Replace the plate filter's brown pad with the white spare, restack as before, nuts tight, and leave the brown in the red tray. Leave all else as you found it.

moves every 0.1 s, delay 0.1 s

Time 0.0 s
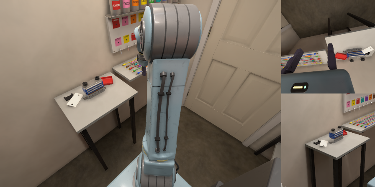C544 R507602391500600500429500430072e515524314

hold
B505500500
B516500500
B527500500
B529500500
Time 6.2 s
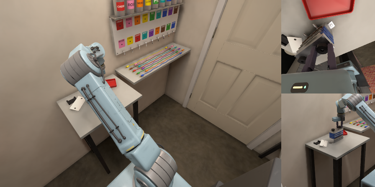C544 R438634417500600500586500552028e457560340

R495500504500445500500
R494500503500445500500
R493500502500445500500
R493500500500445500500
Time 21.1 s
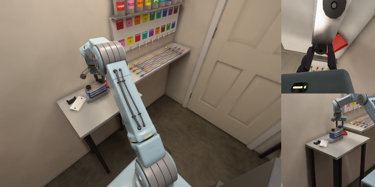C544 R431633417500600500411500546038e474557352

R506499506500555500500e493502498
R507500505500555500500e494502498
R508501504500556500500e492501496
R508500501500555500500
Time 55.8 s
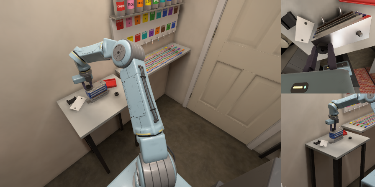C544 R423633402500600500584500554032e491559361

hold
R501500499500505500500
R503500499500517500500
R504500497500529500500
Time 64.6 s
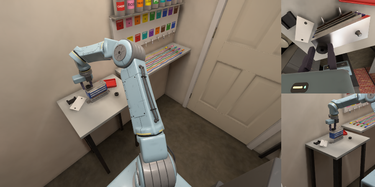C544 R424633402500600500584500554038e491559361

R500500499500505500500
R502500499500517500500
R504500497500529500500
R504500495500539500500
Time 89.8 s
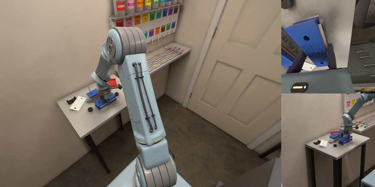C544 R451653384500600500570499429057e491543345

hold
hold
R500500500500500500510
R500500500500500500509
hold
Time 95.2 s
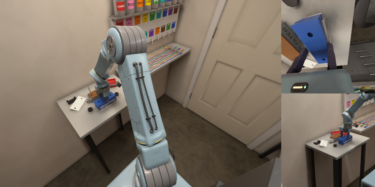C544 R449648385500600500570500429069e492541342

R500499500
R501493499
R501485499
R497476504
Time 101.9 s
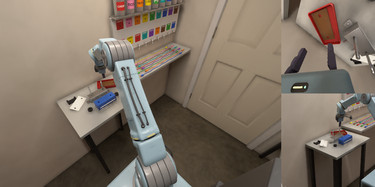C544 R435631430493597525507525404061e481554353

R467464471492538510500
R462477466490544510500
R459488465489547510500
R459497464489548509500
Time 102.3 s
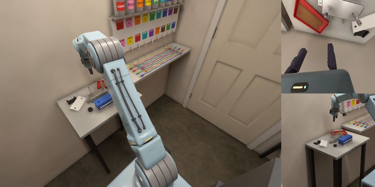C544 R419619416491598516444508417061e472551343

R460501465489547507500
R461509466489546506500
R462518467490545505500
R467529470491540504500
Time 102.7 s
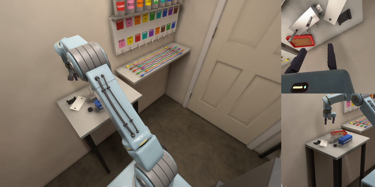C544 R402623400489599508404492474061e460553336

R472541476492534503500
R481550484494524502500
R488553490496514501500
R495544495498507501500
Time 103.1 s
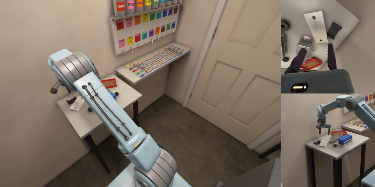C544 R393643392488599503402488513061e450562335

R498531498
R500515499500501500500
R500505500
hold
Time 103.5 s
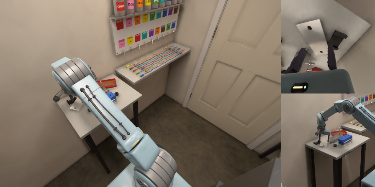C544 R392652391488599502402488516061e448565336

hold
R500500500500499500507
hold
R500500500500500500500
hold
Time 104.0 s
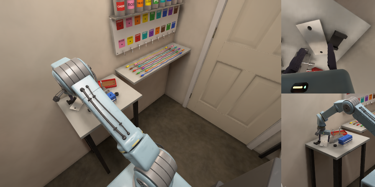C544 R392652391488599502402488515068e448565336

hold
R500505500
R499511499501500499500
R499514499
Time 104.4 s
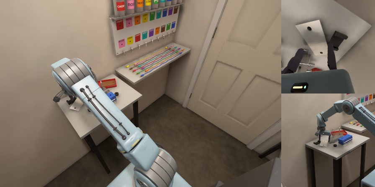C544 R392654391489599503402488515068e447566336

R499514499
R501510500
R502505500
hold
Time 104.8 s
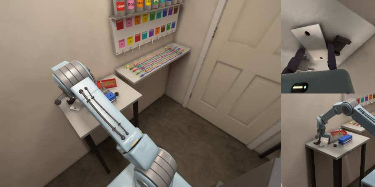C544 R392658391489599503402489515067e446568337

R502502500
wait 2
R501504500
R501505500
hold
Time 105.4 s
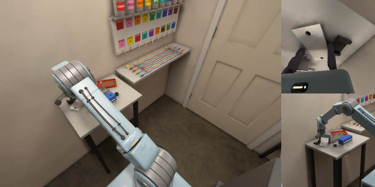C544 R392658391490599503402489515067e446568337

hold
R500505500500500501487
hold
hold
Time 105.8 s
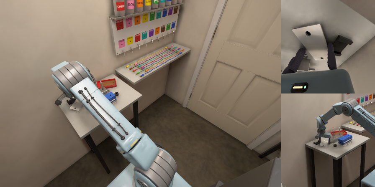C544 R393659391491600503402491515059e446568337

R498503500
R498497500
R498485500
R501468501501498502496
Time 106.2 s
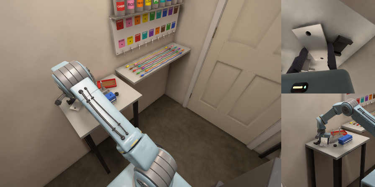C544 R393656391490599503402490515057e447567336

R503451502501494501500
R508443502502487500500
R514443503503476499500
R520451505504465498500
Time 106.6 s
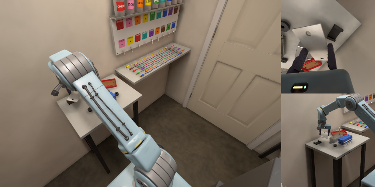C544 R396633392489599504401489493057e455556334

R524466507505457497500
R526482507506453497500
R528494507506450497500
R529501508506449497500
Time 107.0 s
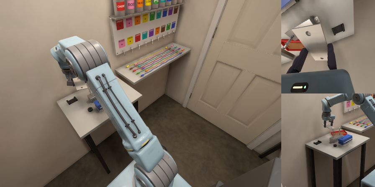C544 R408623395490599505429496430057e467548336

R529506508506449497500
R529508507507448497500
R528509507507449497500
R528509508506450496500
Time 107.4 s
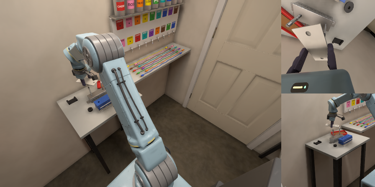C544 R420627399490599507499507400057e478545340

R529509508506449496500
R526508507505454496500
R520506505504464497500
R513504503503476498500
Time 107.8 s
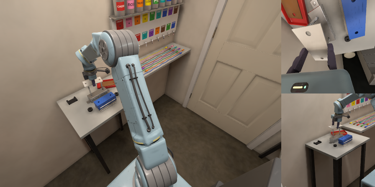C544 R431630402491599508562512423057e488544344

R506502501501490499500
hold
hold
R500500500500500500500
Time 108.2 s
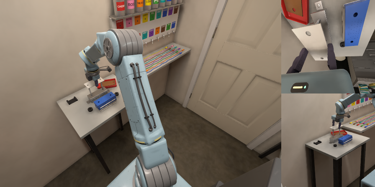C544 R433630402491599508569512429057e489544345

R500501500
R500504501
R500507501500499500500
R500508500
R500507500
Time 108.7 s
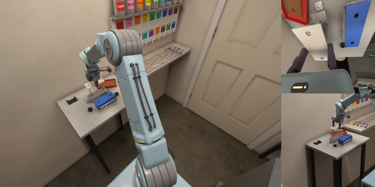C544 R433633402491599508570512430057e488545346

R500509500
R500510500
R500510500
R500508500
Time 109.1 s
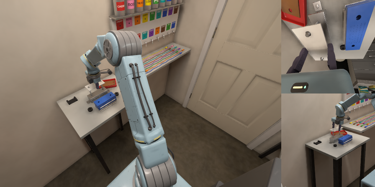C544 R433637402491599508570512430057e488546347

R500505500
hold
hold
R500509500
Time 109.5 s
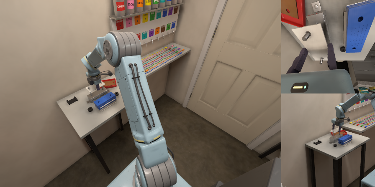C544 R433638402491599508570512430057e488547348

R500519500
R499525500
R500527500
R500522500
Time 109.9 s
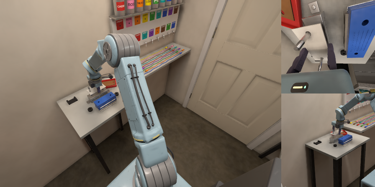C544 R433647402491599508570512430057e485551351

R500514500
R500505500
hold
R500501500
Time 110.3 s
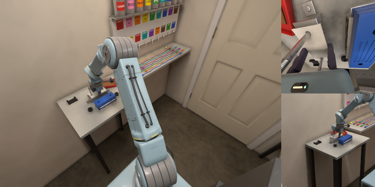C544 R433652402491599508570513430057e485552353

hold
R500501500500500499510
R500501500500500499509
hold
hold
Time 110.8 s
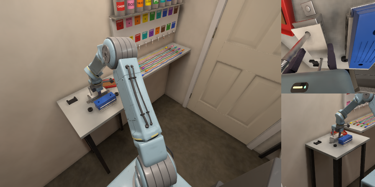C544 R433652402491599508570512430066e484552353

R500498500
R501492499
R502483498
R502472498
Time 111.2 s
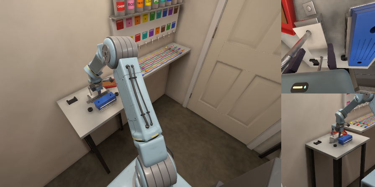C544 R433649402491599508570512430066e485550351

R502466498
R506471494499500499500
R512483487498500498500
R525497473496500496500
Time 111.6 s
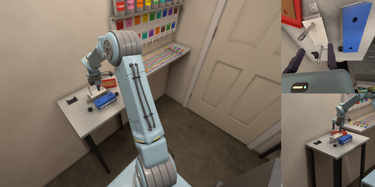C544 R436637399493599507570510430066e489544345

R535507462495500495500
R532510466495500496500
R523508476496500497500
R512504487
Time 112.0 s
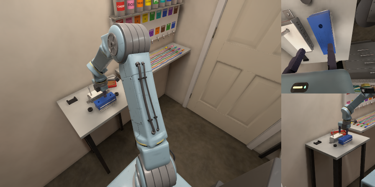C544 R449640385499600501571501429066e495538339

R504501496
R500501500500500499500
hold
hold
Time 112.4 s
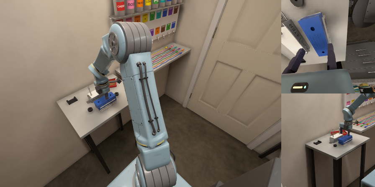C544 R450640384500600500571500429066e495538338

R500507500500500500493
R500514500
R499517500
R499515500
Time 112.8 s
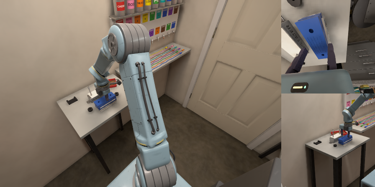C544 R450645384500600500571500429059e493540341

R499509501
R499504502
R499501502
hold
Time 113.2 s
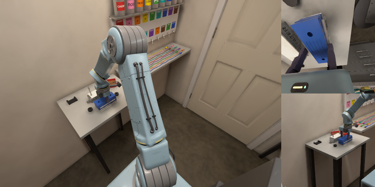C544 R449648385500600500571500429059e492541342

hold
hold
R500500500500500500485
hold
hold
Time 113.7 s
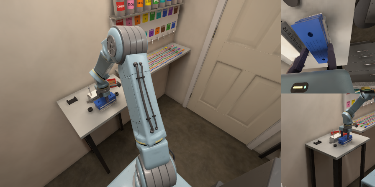C544 R449648385500600500571500429048e492541343

hold
hold
R500500500500500500496
R499493500
R499480501
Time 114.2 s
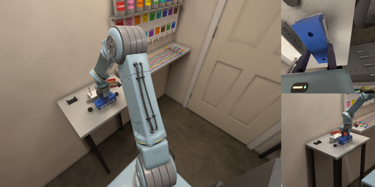C544 R449647385500600500571500429047e492541342

R493466508
R483457519
R472459530
R465470537499501500500
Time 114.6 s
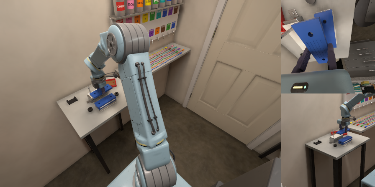C544 R442630393500600500571500429047e492540341

R469487535
R479503524
R489509511
R496505504
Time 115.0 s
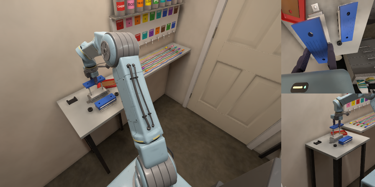C544 R432628403500600499570499429047e485548348

hold
hold
hold
R501504499
R501508499500500499500
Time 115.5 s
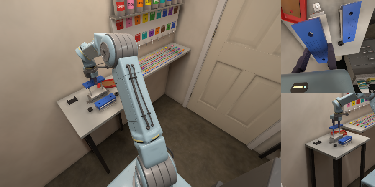C544 R432629403500600500570500429047e485548348

R500511500
R500511500
R500512500
R500511500
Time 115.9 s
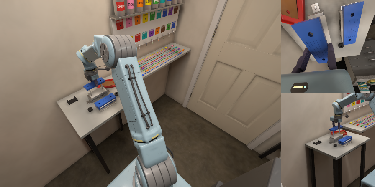C544 R432634403501600500570499429047e484550350

R500507500
hold
R500500500
hold
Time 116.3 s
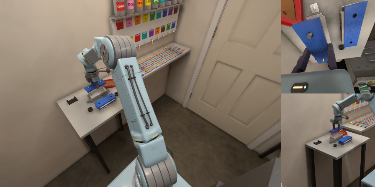C544 R432636403501600500570499429047e484550350

R500501500
R500509500
R500517500
R500523500
R500524500
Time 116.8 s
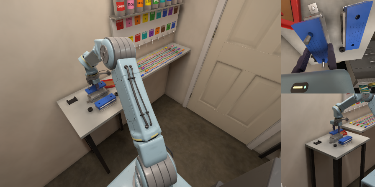C544 R432643403501600499570499429047e483553352

R500520500
R500513500
R500505500
hold
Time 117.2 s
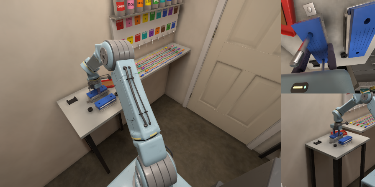C544 R432649403501600500570499429047e482555354

hold
R500500500500500500521
hold
hold
hold
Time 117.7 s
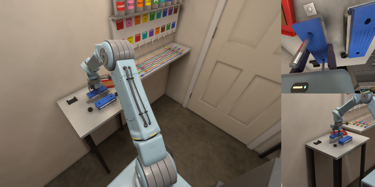C544 R432649403501600500570499429062e482555354

hold
hold
R501496499
R502489498
R502481498
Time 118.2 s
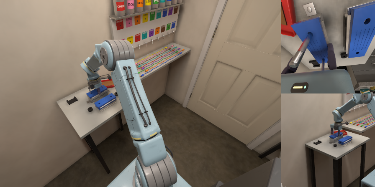C544 R433648403501600500570499429068e482554353

R501474499
R506479493
R516493483
R526505473
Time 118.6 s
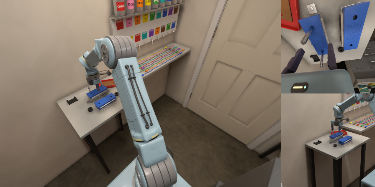C544 R435639400501600500570499429068e486548348

R534511464
R533512464500500501500
R526510471
R516507483
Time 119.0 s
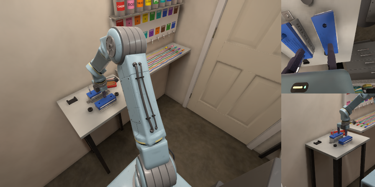C544 R448643386500600500570500429068e494539341

R506503493
hold
hold
hold
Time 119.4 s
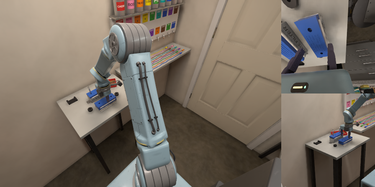C544 R451645383500600500570500429068e494539340

R500509501
R500518501
R499520500
R499518500
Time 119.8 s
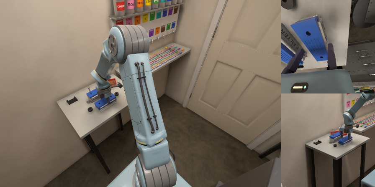C544 R451651383500600500570500429068e493541343

R499512501
R499505502
R499500501
hold
